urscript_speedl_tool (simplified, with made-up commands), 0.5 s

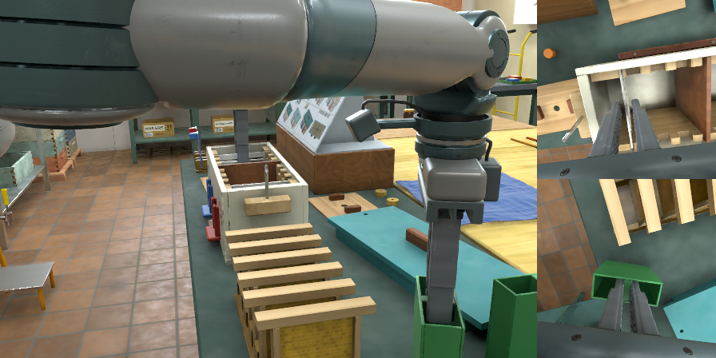R 170 286 470, 0 100 0, 22 0 98, 11. L -67 275 1087, -1 100 0, 19 0 -98, 19. Base. Camera 393, -1 29 96, 100 3 0

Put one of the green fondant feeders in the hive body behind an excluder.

right: speedl(in_tool([0.014, 0.034, -0.155, 0.00, 0.00, 0.07]), a=5)
right: rq_move(241)
left: speedl(in_tool([-0.008, -0.034, -0.139, 0.00, 0.00, 0.00]), a=5)
left: rq_move(218)
set_base([0.000, 0.000, 0.000])
